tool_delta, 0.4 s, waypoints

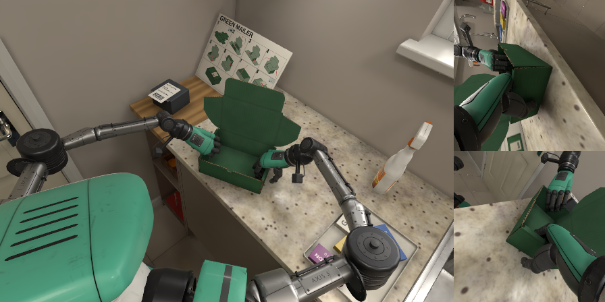R 177 775 548, -1 100 2, -93 -1 37, 27, tips 14 26 124, 21 68 126, 4 68 125, -12 69 122, -27 70 109. L -19 764 663, 32 77 55, -81 -9 58, 3, tips 17 -38 124, 23 -58 126, 4 -54 124, -13 -50 121, -27 -52 109. Base. Camera 1708, 4 76 65, 100 -5 0

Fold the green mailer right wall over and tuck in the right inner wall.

R499499496501504502489t501507500i500496500m499497500r500491500l500492500 L501501502500500500497t500471486i497517493m501507497r501504498l500500500 B500500500
